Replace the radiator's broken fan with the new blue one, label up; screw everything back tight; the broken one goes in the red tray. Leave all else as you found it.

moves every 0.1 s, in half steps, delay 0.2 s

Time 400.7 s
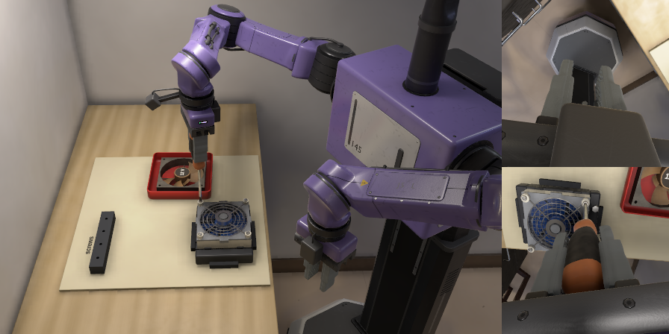C540 R474681476498600500476500597030e485643558 L534691400500600500431500573026e602607362

R500508500500668500500
R500508500500670500500
R500508500498668499500e509472502
R498508499498668499500e509474502
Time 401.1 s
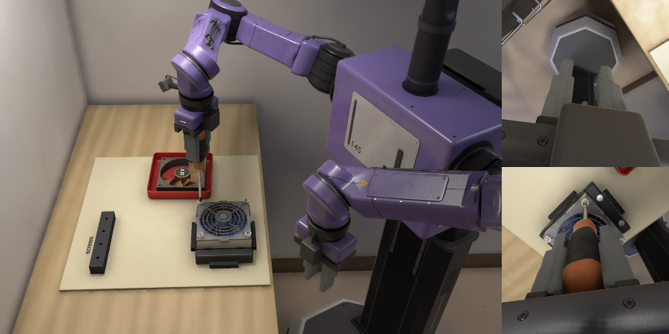C540 R474681476498600502558500582030e486639557 L533692400500600500431500573026e602607362

R498508499498668499500e509476502
R498508499498668499500e510474503
R500508500498670499500e512474505
R500508500500670500500e513472503
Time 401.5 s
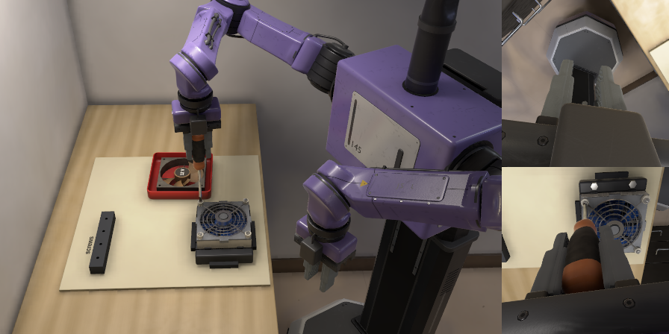C540 R474681476500600502600500508030e487634557 L533692400500600500431500573026e602608362

R498508499500670500500e513470503
R498508499500662500500e513472503
R498508499498622499500e512478505
R498508499498576499500e507488504
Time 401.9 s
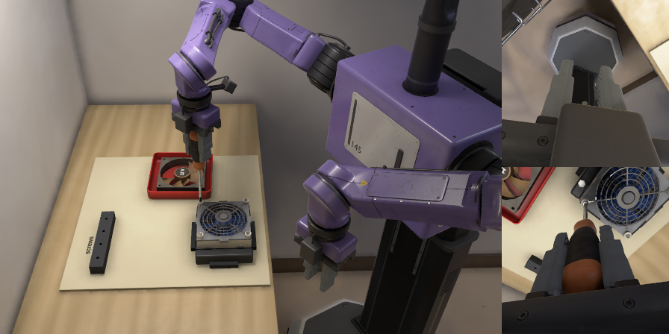C540 R474681476501600501571500430030e489629558 L533692400500600500431500573026e602608362

hold
hold
hold
hold
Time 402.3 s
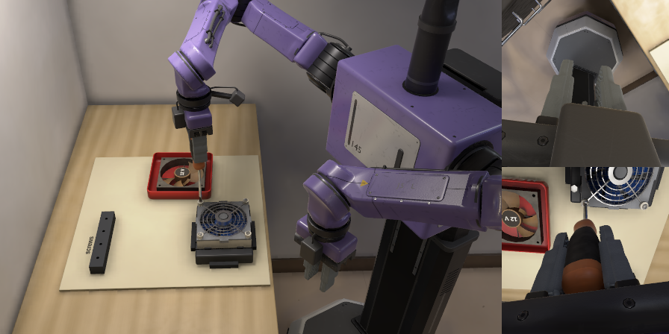C540 R474681476502600500528500404030e490626558 L533692400500600500431500573026e602608362

R500504500500498500500
R500502500500490500500
R500496500
R499490502498494499500
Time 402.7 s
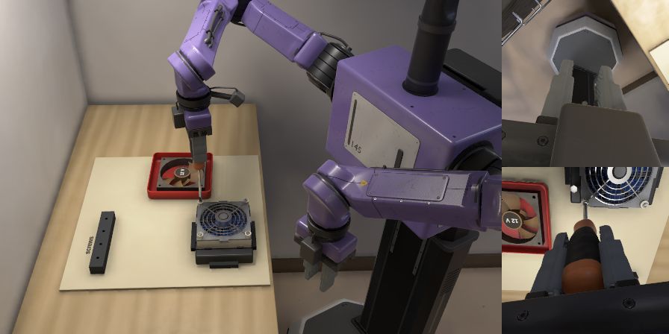C540 R474681476502600500527500404030e490626558 L533692400500600500431500573026e602608362

R500480500500510500500
R500474500500526500500
R502470488500538500500
R502470473500544500500
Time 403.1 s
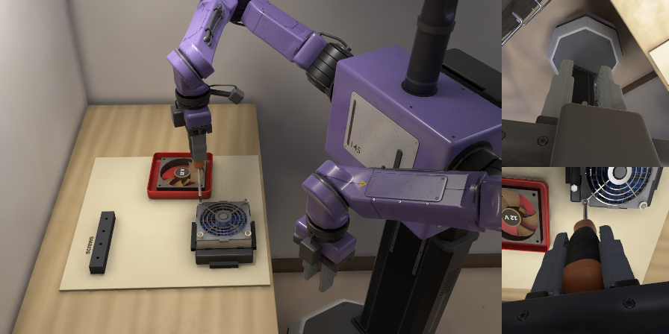C540 R474680476502600500529500404030e490626558 L533692400500600500431500573026e602608362

R501470446500546500500e496462452
R502470423500546500500e493454428
R503462395500548500500e492448401
R504452375500548500500e499440381
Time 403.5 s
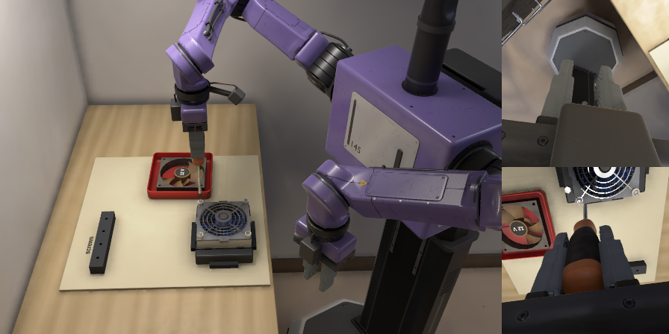C540 R474675472502600500507500400030e491621555 L533692400500600500431500573026e602608362

R505438358499548502500e508438363
R506428348499546502500e518442352
R507422343499546502500e528450346
R508420345497546500500e538460341
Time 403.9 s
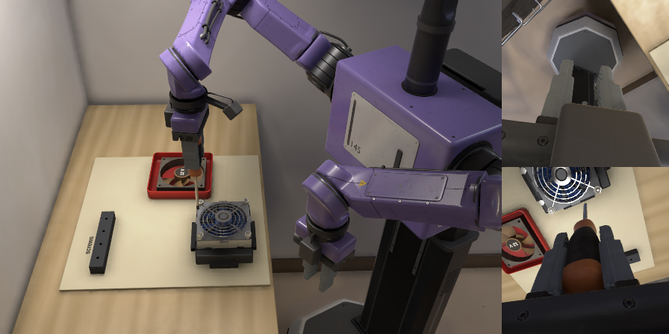C540 R474668453502600500481501402030e490613538 L533692400500600500431500573026e602608362

R508424352497546500500e545474347
R506428363497546500500e550486354
R506438385499546502500e549498371
R505450405499548502500
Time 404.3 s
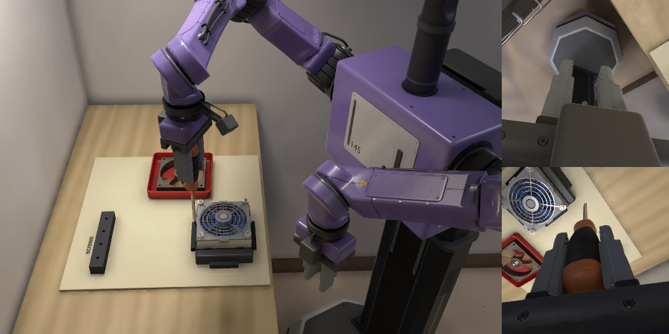C540 R475656430502600500458501409030e495606514 L533692400500600500431500573026e602607362

R505466436499548502500
R501480462499546502500
R499490483499532502500
hold
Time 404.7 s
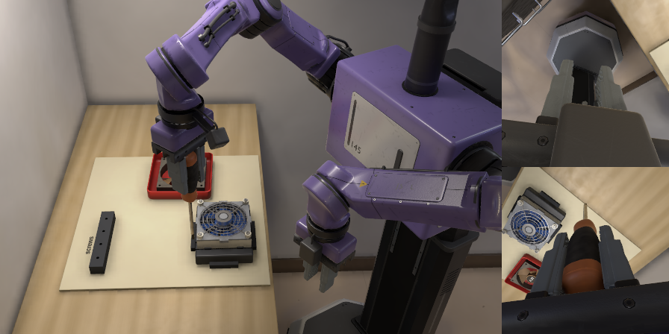C540 R476649415502600499437500423030e502606496 L533692400500600500431500573026e602607362

R500498500
R500498500500502500500
hold
hold
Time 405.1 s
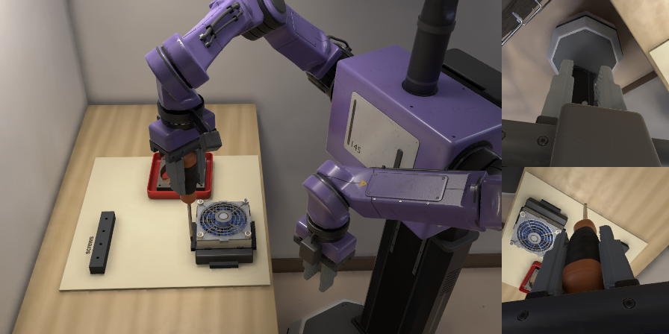C540 R476648414501600498429499430030e504605493 L533692400500600500431500573026e602607362

hold
B500500494
B500500483
B500500468
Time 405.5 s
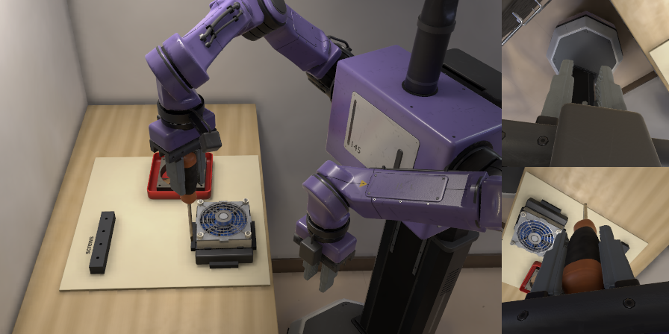C540 R476648414501600498428500430030e505605493 L533692400500600500431500573026e602607362

R498500506 L497500503 B500500456
B500500444
B500500435
B500500427
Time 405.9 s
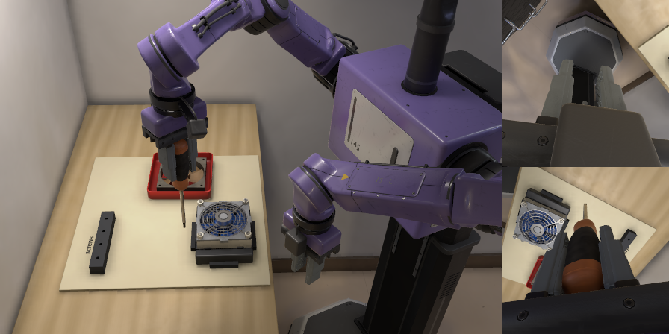C540 R470648425501600498422500437030e506605499 L526692406500600500438500578026e594608362

R500500503500502500500 B500500421
B500500417
L500500503 B500500415
R500498503 B500500416
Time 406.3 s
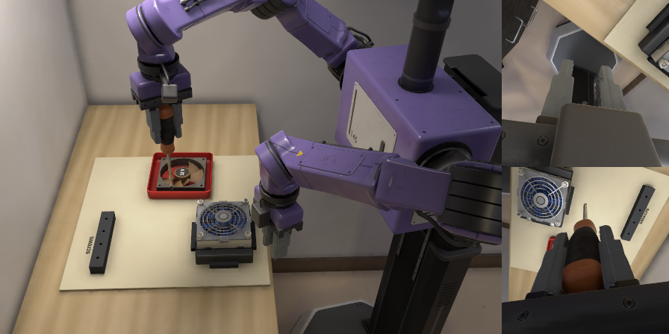C540 R462648452501600498411500454030e511605516 L513692421500600500455500589026e571607364

B500500418
B500500423
B500500430
L501498498 B500500439
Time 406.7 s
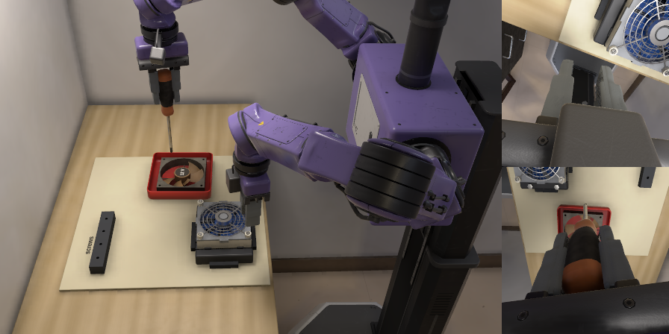C540 R459648483500600498403500476030e522605535 L501692442500600500477500597026e545607373

B500500449
R500500497 B500500461
R501500496 L500500497 B500500474
B500500487
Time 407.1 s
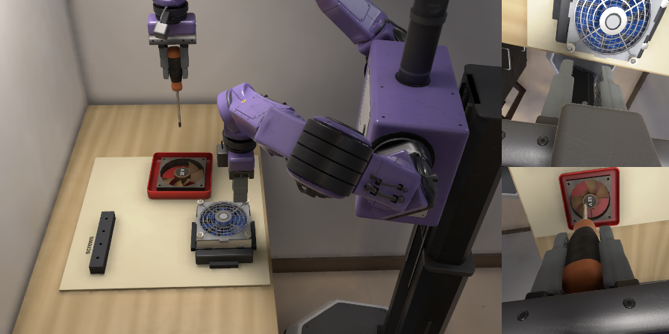C540 R461648505500600498400500492030e533605547 L497692458500600500493500600026e527607383

R500500494500498500500 L501500496
R500498494 L501500496
hold
hold
